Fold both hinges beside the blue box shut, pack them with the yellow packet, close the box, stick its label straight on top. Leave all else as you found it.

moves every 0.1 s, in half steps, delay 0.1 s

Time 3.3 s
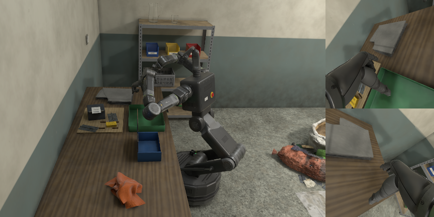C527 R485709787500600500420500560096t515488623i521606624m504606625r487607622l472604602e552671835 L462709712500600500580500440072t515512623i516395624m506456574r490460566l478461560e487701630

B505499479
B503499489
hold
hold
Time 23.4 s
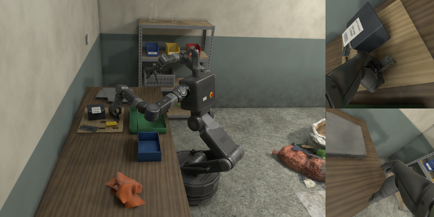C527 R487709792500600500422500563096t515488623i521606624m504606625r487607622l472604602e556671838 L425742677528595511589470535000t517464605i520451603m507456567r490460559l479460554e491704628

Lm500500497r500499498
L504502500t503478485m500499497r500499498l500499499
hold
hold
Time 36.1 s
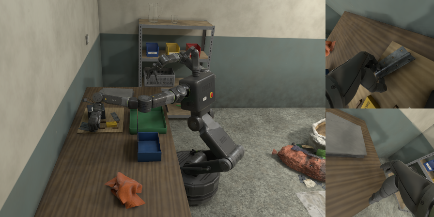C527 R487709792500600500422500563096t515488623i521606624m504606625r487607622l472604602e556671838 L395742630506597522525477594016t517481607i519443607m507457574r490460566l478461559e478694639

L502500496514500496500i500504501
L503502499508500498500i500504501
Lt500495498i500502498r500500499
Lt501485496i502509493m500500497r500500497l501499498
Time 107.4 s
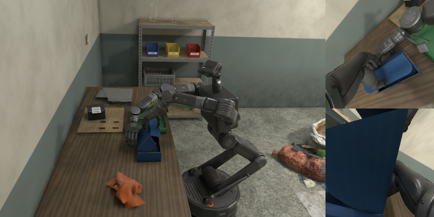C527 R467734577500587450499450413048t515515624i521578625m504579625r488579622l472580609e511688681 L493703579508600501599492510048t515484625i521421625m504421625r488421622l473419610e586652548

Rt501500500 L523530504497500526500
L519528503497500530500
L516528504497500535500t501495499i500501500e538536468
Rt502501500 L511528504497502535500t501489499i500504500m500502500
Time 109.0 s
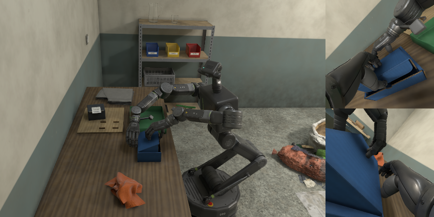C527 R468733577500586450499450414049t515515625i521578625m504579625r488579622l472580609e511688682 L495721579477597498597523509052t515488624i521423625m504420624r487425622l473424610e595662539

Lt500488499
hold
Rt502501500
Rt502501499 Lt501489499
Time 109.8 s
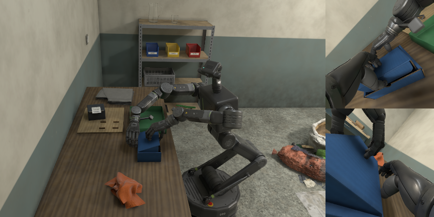C527 R468733577500586450499450414047t515516624i521578625m504579625r488579622l472580609e511688682 L496722579478598498597522508052t515487625i521421626m504419625r487424622l473423610e595662539

R504498502 L517510502501500482500t500508500i500491500m500493500r500487500l501490499
L515510502501500482500t500508500i500492500m500495500l501495499
L515510502501500482500i501495500
L512512502502500485500i501497499
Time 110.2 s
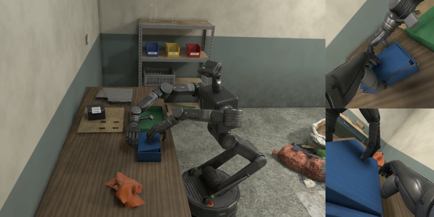C527 R468733577500587450499450413048t515515624i521578625m504579625r488579622l472580609e511687682 L500723580488599499599512507071t515495625i521410626m504408625r487411622l473411609e595661540

L510514503501500489500m501503500l500499500
L508514502500500491500i500501500m501505500
L506514501m501507501l499498499
L504510502499500493500i500502501m501507501l499498499
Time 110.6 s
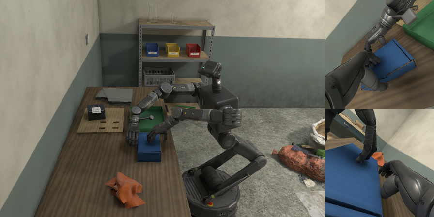C527 R468734577500587450499450413048t515515624i521578625m504579625r488579622l472580609e511687682 L502726580494600500600506507073t515496625i521409625m504406625r487410622l473410609e594660540

Rt500500501 L502508501i500501500m500508501
L502506501m500507500
Lm500507500
Lm500508500
hold
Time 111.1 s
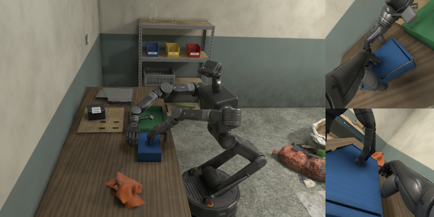C527 R468734577500587450499450413049t515515625i521578625m504579625r488579622l472580609e511687682 L501726580495600500600505507071t515496625i521410625m504409625r487410622l472408608e594660541

Rt501502500i500499500m500499500l501499500
R496484503t500507500i500494500m500494500r500494500l501494500 L504486500
R489462503t500513500i500488500m500488500r500488500l500488500 L504458500
R484436516t500509499i500492500m500491500r500491500l500492500 L511434492m500501500
R487420541t501513497i500493499m501496499r500493500l500494500 L525432480m500496500
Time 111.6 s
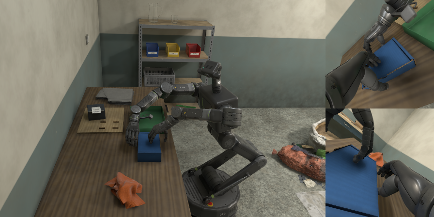C527 R467731577500587450499450413037t515521625i521572626m504573625r488574622l473575609e512686681 L502723579496600500600504507068t515496625i521410625m504415625r487410622l472408608e595659541

R490418563500504500500t500502500i500497500m500498500r500498500 L542440461m500495500
R491422575500512500500t500506498i500495499m500498499r500497500l500498500e497416571 L555450446
R487438582500524500500t501518494i499489497m500494498e505412583 L564456437e576546469
R482454591499538502500t500501500i500499500m500499500r500499500l500499500e514412590 L567456432
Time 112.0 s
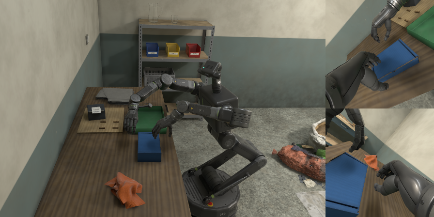C527 R464715587498587450496450414023t515529624i521565625m504568625r488567622l472569609e511672693 L510711572496600500600504507070t515496625i521410625m504411625r487410622l472408608e607660538

R481470597500546500500t501508498i500496499m500498500 L565458436
R479470600500550500500t499488504i501506502m500501502 L563454436
R479474600500550500500m500500501 L548466454
R479474600501550503500 L523484479
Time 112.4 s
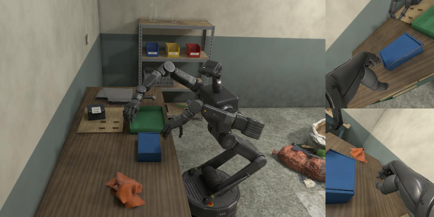C527 R459707607482586453470449419011t516537622i521561624m504565625r488566622l472568609e515655712 L523702557496600500600504507070t515496625i521410625m504411625r487410622l472408608e622672533

R477476599501550503500e530462562 L505496496
R477480599502550501500t500499500e517486569
R479486600503550499500e506508572
R479486596502550501500e498524570
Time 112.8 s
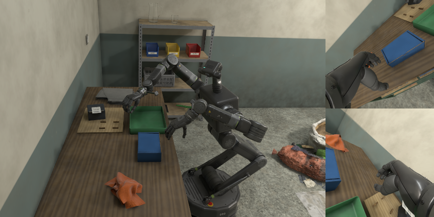C527 R453702631464586464440449438022t515528624i521565625m504565625r488566622l472568609e521649732 L526700554497600500600503507070t515496625i521410625m504411625r487410622l472408608e624674532

R477488595501550503500e493534562
R477490595501550503500e492536552
R477492595500550500500e500518537
R477492595500550500500
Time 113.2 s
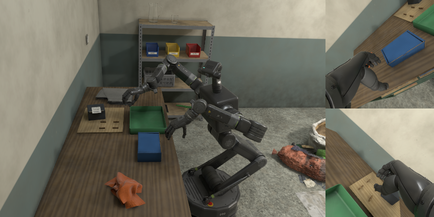C527 R449700649453586478424449460022t515528624i521565625m504565625r488566622l472568609e520654742 L526700554497600500600503507070t515496625i521410625m504411625r487410622l472408608e624674532

R476492594501550503500
R475494596501552503500
R473492595501550503500e497512510
R473494595501550503500e493516508
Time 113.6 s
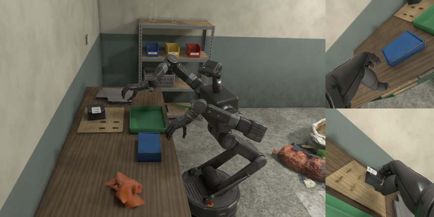C527 R444699670448585496415448490022t515528624i521565625m504565625r488566622l472568609e521654746 L526700554497600500600503507070t515496625i521410625m504411625r487410622l472408608e624674532

R471494598500552500500
R473492595499550502500
R475492596501550503500
R473496595501552503500e488514493
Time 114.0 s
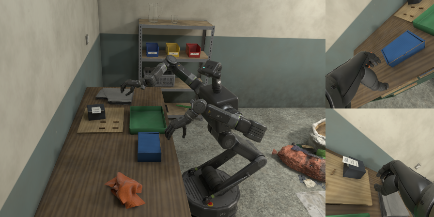C527 R438698690450585515417448521022t515528624i521565625m504565625r488566622l472568609e521656747 L526700554497600500600503507070t515496625i521410625m504411625r487410622l472408608e624674532

R473500595502550501500e483522493
R472504596502550501500 L501498503
R472504596501550503500
R473504595499550502500
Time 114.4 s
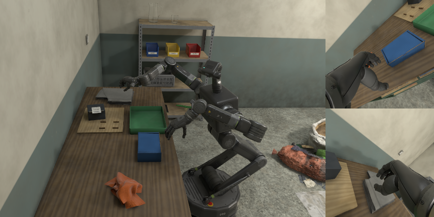C527 R432698714459585535433447552022t515528624i521565625m504565625r488566622l472568609e518660746 L526700554497600500600503507070t515496625i521410625m504411625r487410622l472408608e624674532

R474510597500552500500
R474512597502552501500
R472516596501550503500
R472516596501548503500
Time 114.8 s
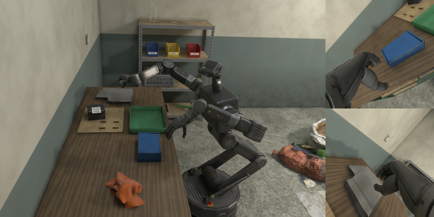C527 R428700732472585546454447571022t515528624i521565625m504565625r488566622l472568609e514664742 L526700554497600500600503507070t515496625i521410625m504411625r487410622l472408608e624674532

R474514588502544501500
R481510572502536501500
R483508559501530503500
R485506551501526503500
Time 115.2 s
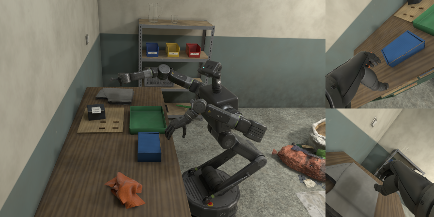C527 R423704750488584553479446582022t515528624i521565625m504565625r488566622l472568609e508672733 L526700554497600500600503507070t515496625i521410625m504411625r487410622l472408608e624674532

R494504531
R499500511500504500500
R503496504
hold
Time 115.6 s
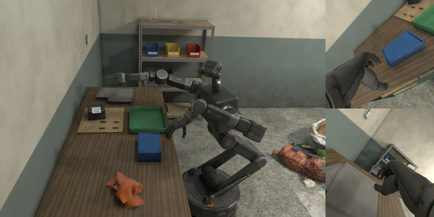C527 R421705757494584554489446583022t515528624i521565625m504565625r488566622l472568609e505679725 L526700554497600500600503507070t515496625i521410625m504411625r487410622l472408608e624674532

hold
hold
L502498501
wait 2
L502498501 B500501500
B503506502
